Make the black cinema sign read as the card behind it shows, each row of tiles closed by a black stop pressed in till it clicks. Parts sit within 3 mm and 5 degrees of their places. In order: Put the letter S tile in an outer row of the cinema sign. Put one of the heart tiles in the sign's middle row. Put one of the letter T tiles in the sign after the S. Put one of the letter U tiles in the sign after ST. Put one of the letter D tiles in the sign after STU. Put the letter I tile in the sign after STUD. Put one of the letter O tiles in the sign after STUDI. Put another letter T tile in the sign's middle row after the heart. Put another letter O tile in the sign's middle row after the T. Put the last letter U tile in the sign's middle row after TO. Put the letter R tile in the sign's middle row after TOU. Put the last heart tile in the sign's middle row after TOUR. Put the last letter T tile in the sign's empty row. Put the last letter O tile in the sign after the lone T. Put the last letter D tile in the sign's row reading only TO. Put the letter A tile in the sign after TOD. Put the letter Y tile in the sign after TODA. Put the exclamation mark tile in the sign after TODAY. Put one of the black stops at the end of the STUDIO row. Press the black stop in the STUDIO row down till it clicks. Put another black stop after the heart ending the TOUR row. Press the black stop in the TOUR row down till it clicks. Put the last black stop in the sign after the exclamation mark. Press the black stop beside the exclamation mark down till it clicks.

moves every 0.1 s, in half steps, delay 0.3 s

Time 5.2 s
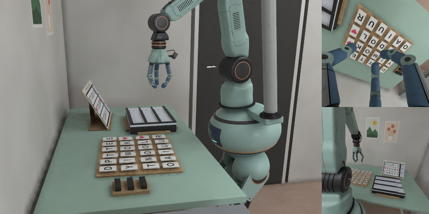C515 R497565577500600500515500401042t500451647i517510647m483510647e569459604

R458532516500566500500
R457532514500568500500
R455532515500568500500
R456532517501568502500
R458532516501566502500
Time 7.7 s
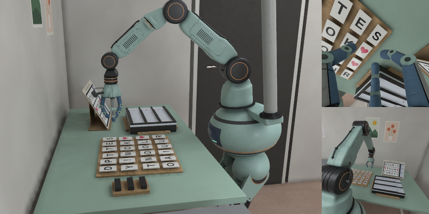C515 R443607596501600500481500598042t500451647i517510647m483510647e512492601

R498524501
hold
hold
hold
R503514501
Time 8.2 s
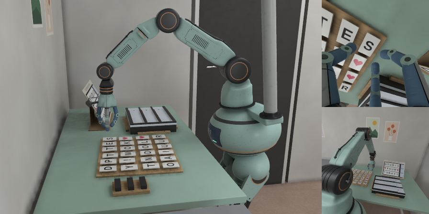C515 R439617598500600500487500599042t500451647i517510647m483510647e507499602

R506528501
R507540503
R507542503502498499500
R507540503
R504534502
R501528502
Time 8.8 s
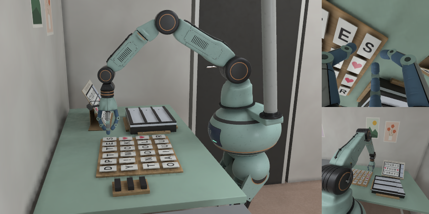C515 R440622598500600500486500599042t500451647i517510647m483510647e506501602

R500520500
R500510500
hold
R500500500
hold
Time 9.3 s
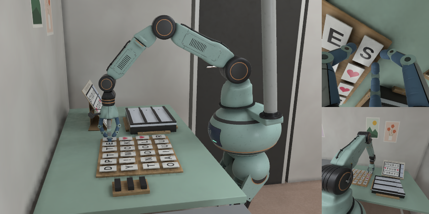C515 R441630599500600500486500599042t500451647i517510647m483510647e503506602

Rt500507500
hold
Rt500507500
Rt500507499
Rt500508499
Rt500508499i500498500m500498500
